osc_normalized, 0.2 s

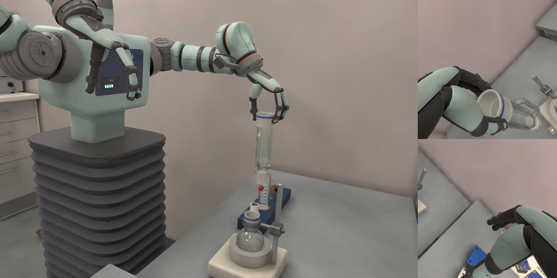R 398 -319 444, 0 0 -100, 100 0 0, 81, tips 13 -10 103, 18 89 104, 3 90 105. L 543 16 365, -1 1 -100, -100 0 1, 35, tips 13 -14 105, 20 -61 105, 6 -62 105. Base. Camera 774 -661 496, -48 84 -26, 87 50 2

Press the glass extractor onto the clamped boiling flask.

[0.000, 0.000, 0.000, 0.000, 0.000, 0.000, -1.00, 0.000, 0.000, 0.000, 0.000, 0.000, 0.000, 0.000, 0.000, 0.000, 0.037, -0.248, -0.078, 0.000, 0.000, 0.000, 0.49, 0.010, 0.000, 0.000, 0.000, 0.000, 0.000, 0.000, 0.000, 0.000, 0.000, 0.000, 0.000]
